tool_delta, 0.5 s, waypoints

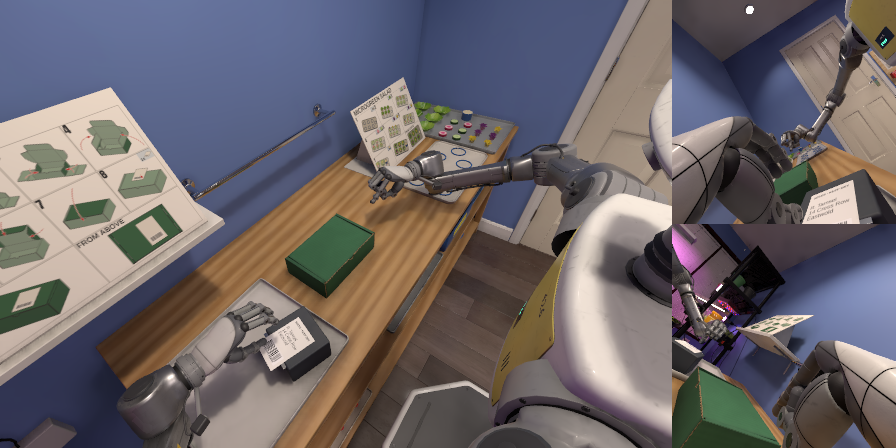R 87 621 751, -68 65 -34, -59 -76 -27, 0, tips 23 48 87, 19 51 134, 7 47 80, -11 43 72. L -186 624 318, 50 70 51, -41 71 -57, 39, tips 14 -23 134, 25 -78 135, 6 -78 135, -11 -79 131. Base. Camera 762, -4 69 72, 100 5 0

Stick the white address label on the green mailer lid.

R500500500500500500500t500500500i499502501m500500500r500500500 L495585482508515525501t500500500i500500501m500500500 B500500500
